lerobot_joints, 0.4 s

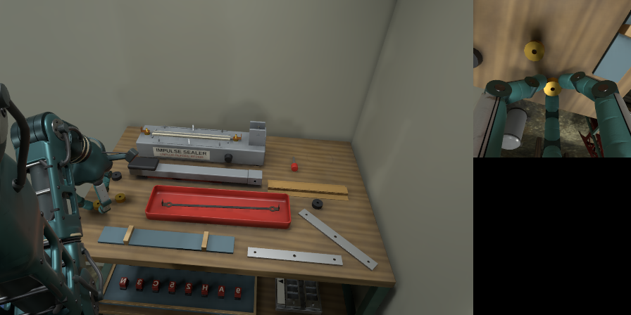R joints -20 3 123 -21 -92 -152, 417 82 25, 0 1 -100, -97 25 0, 18, tips 0 -17 152, 16 9 152, -15 9 152. Torso joints 652. Base. Camera -88 -205 574, 78 -3 -63, 0 -100 4
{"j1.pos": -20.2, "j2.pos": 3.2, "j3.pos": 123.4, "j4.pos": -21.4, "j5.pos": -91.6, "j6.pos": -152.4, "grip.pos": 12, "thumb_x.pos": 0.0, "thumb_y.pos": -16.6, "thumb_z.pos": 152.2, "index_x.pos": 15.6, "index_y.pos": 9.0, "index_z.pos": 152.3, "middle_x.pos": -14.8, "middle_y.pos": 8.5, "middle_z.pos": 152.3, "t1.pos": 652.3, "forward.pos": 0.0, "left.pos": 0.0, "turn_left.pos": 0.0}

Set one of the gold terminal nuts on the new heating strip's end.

{"j1.pos": -12.2, "j2.pos": 11.5, "j3.pos": 123.4, "j4.pos": -18.9, "j5.pos": -98.2, "j6.pos": -158.6, "grip.pos": 2, "thumb_x.pos": 0.0, "thumb_y.pos": -12.0, "thumb_z.pos": 150.1, "index_x.pos": 9.6, "index_y.pos": 5.0, "index_z.pos": 149.3, "middle_x.pos": -7.2, "middle_y.pos": 4.8, "middle_z.pos": 148.6, "t1.pos": 652.3, "forward.pos": -0.1, "left.pos": 0.0, "turn_left.pos": 0.0}
